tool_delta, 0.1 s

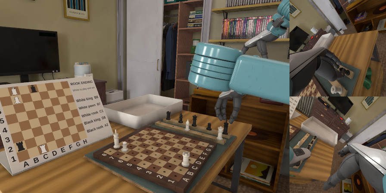R 417 49 795, 0 100 0, -53 0 85, 96, tips 15 -12 123, 21 106 124, 4 106 125. L 318 243 734, 0 100 1, 38 1 -93, 22, tips 15 -29 124, 21 -66 125, 4 -66 125. Base. Camera 325, 0 22 98, 100 -2 0

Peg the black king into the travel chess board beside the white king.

R500500500 L500500515500500500493t500497500i500504500m500505500 B500500500
